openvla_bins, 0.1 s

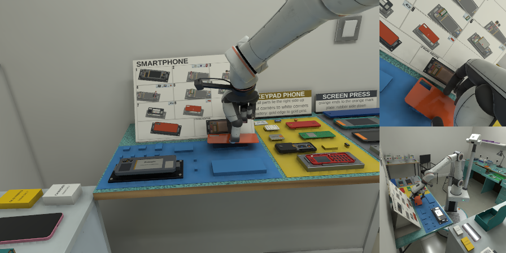R 134 34 783, 7 92 38, 6 -39 92, 35, tips 23 29 162, 21 107 166, 9 64 89, -14 61 79, -31 59 73. Camera 378, -6 -92 -39

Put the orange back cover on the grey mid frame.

128 124 126 128 128 128 37 128 128 128 128 128 128 128 128 128 128 128 128 128 128 128
